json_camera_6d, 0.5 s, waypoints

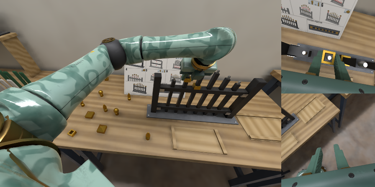R 549 188 31, 29 34 89, 82 40 -42, 28. L 208 -70 490, 5 29 96, 99 7 -8, 28. Base. Head 35 44. Camera 552, 0 -72 -69
{"right": {"position": [0.549, 0.188, 0.031], "rotation": [0.499, -0.851, 0.161, 0.816, 0.400, -0.417], "gripper": 0.028}, "left": {"position": [0.208, -0.070, 0.490], "rotation": [0.090, -0.955, 0.282, 0.995, 0.071, -0.075], "gripper": 0.028}, "base": [0.000, 0.000, 0.000], "head": [0.616, 0.764]}

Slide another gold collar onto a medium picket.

{"right": {"position": [0.548, 0.188, 0.031], "rotation": [0.499, -0.852, 0.159, 0.816, 0.401, -0.416], "gripper": 0.028}, "left": {"position": [0.208, -0.041, 0.518], "rotation": [0.090, -0.956, 0.281, 0.995, 0.071, -0.076], "gripper": 0.018}, "base": [0.000, 0.000, -0.001], "head": [0.616, 0.764]}
